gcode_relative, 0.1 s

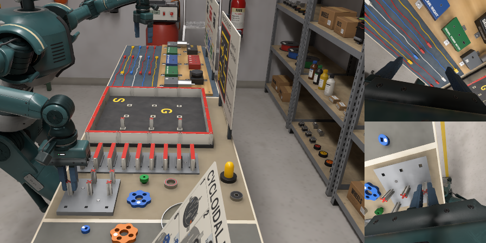R 273 -544 891, 1 0 -100, -100 1 -1, 11. L 386 438 1037, 0 0 -100, 57 -82 0, 110. Base. Camera 532 -1289 1448, 3 89 -45, 100 -2 3

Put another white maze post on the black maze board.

T1 G91 G1 X-0.1 Y0.0 Z3.5 A0.0 B0.0 C0.0 S0.3
